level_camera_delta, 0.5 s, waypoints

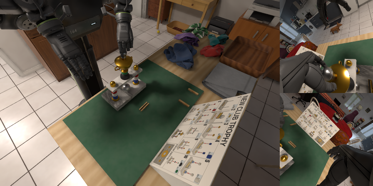R -199 303 341, -6 100 4, 77 7 -63, 81, tips 13 -13 102, 18 92 103, 3 92 104, -11 92 101, -23 89 85. L -66 345 492, 0 100 3, -8 -3 100, 26, tips 13 -12 105, 13 -66 105, 6 -36 62, -9 -34 55, -18 -33 49. Base. Camera 657, 2 79 61, 100 -3 0

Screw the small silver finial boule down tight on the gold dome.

R501500500500500500500t500499499i500500500m500500500r500500500l500500499 L502498497498372499501t500500500i500500500m500500500r500500500l500501501 B500499500
